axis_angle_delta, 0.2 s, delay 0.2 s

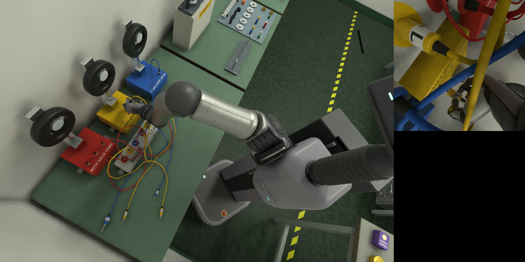R 356 -585 111, -24 -87 -43, 97 -26 -2, 5, tips 15 26 91, 16 49 92, 5 38 53, -9 36 48. Base. Camera 428 -128 891, -31 -24 -92, -86 48 17

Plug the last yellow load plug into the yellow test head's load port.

position: -0.3 0.0 -1.9; rotation: 0.99 -0.15 0.00 1.6; gripper: 0.0; thumb: 0.1 1.3 -0.6; index: 0.2 -1.2 -0.7; middle: 0.0 -0.1 0.0; ring: 0.0 0.0 -0.1
base: 0.0 0.0 0.0
